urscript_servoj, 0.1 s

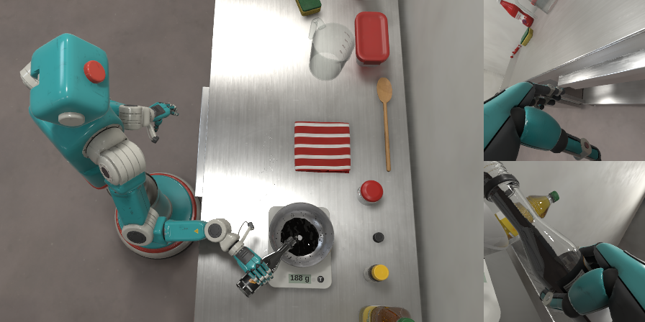R joints -21 18 55 105 -47 -46 70, 117 -548 998, 1 -80 -60, 6 -60 80, 28, tips 10 10 81, 13 48 82, 3 47 82, -7 48 80, -18 54 72. L joints 14 2 -68 130 -26 -115 54, 205 -39 946, 0 0 -100, -100 0 0, 63, tips 10 8 81, 14 -69 82, 3 -70 83, -8 -70 80, -19 -69 68. Torso joints 433. Camera 35 -562 2162, 20 22 -95, 73 -68 -1
servoj([-0.3716, 0.3113, 0.9570, 1.8363, -0.8204, -0.7972, 1.2230]) # right
rq_move(143) # right
set_thumb([0.010, 0.010, 0.081]) # right
set_index([0.013, 0.048, 0.082]) # right
set_middle([0.003, 0.047, 0.082]) # right
set_ring([-0.007, 0.048, 0.080]) # right
set_little([-0.018, 0.054, 0.072]) # right
servoj([0.2364, 0.0367, -1.1918, 2.2730, -0.4624, -2.0142, 0.9449]) # left
rq_move(0) # left
set_thumb([0.010, 0.008, 0.081]) # left
set_index([0.014, -0.069, 0.082]) # left
set_middle([0.003, -0.070, 0.083]) # left
set_ring([-0.008, -0.070, 0.080]) # left
set_little([-0.019, -0.069, 0.068]) # left
set_torso([0.433])

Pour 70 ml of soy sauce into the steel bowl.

servoj([-0.3837, 0.3219, 0.9513, 1.8484, -0.8014, -0.8175, 1.1840]) # right
rq_move(203) # right
set_thumb([0.011, 0.031, 0.077]) # right
set_index([0.014, 0.037, 0.080]) # right
set_middle([0.003, 0.038, 0.079]) # right
set_ring([-0.008, 0.044, 0.079]) # right
set_little([-0.018, 0.053, 0.072]) # right
